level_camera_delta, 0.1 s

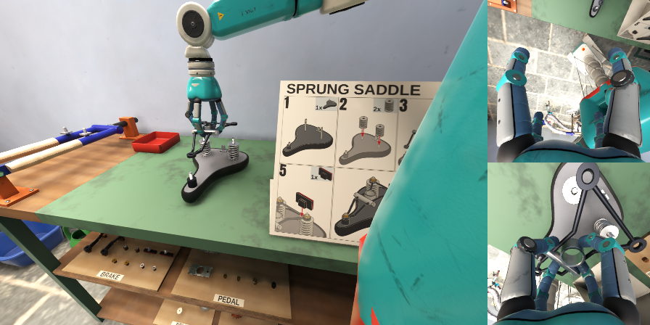R -96 131 429, 0 100 0, 97 0 -25, 41, tips 0 -27 123, 27 0 123, 0 27 123, -27 0 123. L -252 -248 142, 0 100 0, 66 0 75, 126, tips 0 73 123, 73 0 123, 0 -73 123, -73 0 123. Base. Head -49 29. Camera 277, 0 48 88, 100 0 0

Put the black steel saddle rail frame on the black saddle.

R494512493500500500485t500509497i485500495m500486495r514500495 L501500500500500500500 B500500500
